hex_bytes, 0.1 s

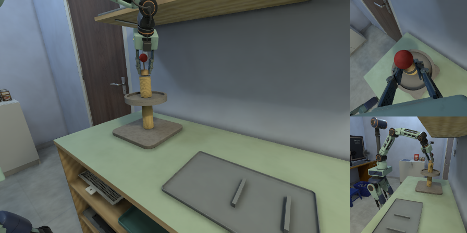R -150 52 810, -19 82 54, 95 1 32, 38. Base. Camera 1232, 0 35 94, 100 1 0

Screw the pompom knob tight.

7FC7F57FD6FE803976C86800800800
